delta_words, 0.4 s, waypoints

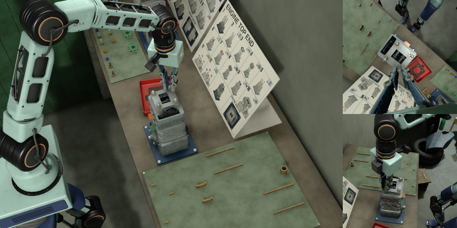R -86 1216 1027, 1 100 0, -95 0 30, 12. Base. Camera 1469, -5 80 60, 100 7 0

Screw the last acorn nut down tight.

R left 2 away 1 cw 4 open 15
